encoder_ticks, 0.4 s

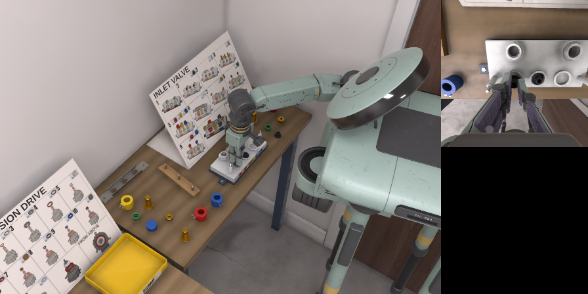R joints 98 102 -74 137 -70 92 -124, 505 -141 830, 0 0 -100, -26 -97 0, 10. Torso joints 548. Base. Camera 175 967 2178, 22 -63 -75, -94 -35 2
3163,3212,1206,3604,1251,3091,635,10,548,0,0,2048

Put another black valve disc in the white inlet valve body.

3162,3210,1202,3606,1246,3089,636,0,548,0,0,2048
